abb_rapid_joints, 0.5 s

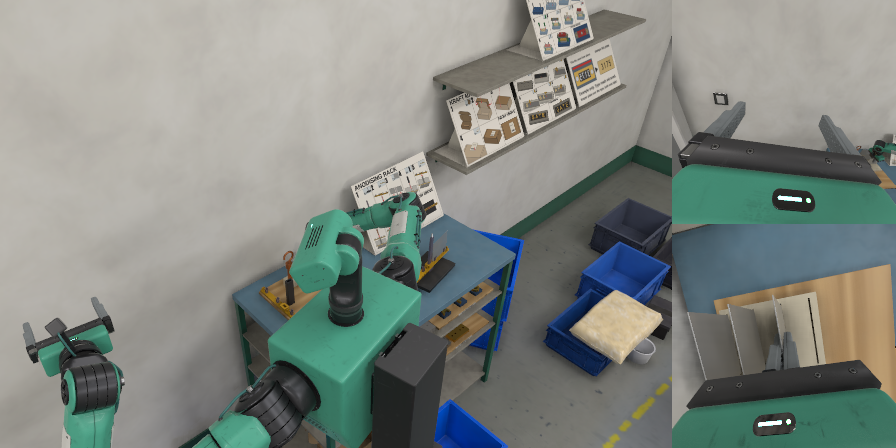R joints 77 66 -105 84 69 -75 -50, 543 -589 72, -8 -35 -93, -97 23 0, 1. L joints 46 69 34 125 -89 86 19, 385 440 743, 94 -34 -7, -34 -94 -1, 110. Torso joints 727. Base. Camera -490 754 1519, 48 -64 -59, -81 -59 -1
T_ROB_R: MoveAbsJ [76.5,66.2,-104.8,84.4,68.6,-75.1,-50.2], vmax, fine, tool0;
T_ROB_R: g_MoveTo 1.4;
T_ROB_L: MoveAbsJ [46.2,69.3,34.4,124.7,-88.7,86.0,19.3], vmax, fine, tool0;
T_ROB_L: g_MoveTo 110.0;
Set_torso [726.6];
Set_base [0.0,0.0,0.0];

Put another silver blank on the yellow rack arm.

T_ROB_R: MoveAbsJ [78.1,67.3,-103.9,85.9,68.8,-77.2,-50.9], vmax, fine, tool0;
T_ROB_R: g_MoveTo 0.0;
Set_base [0.0,0.1,0.0];
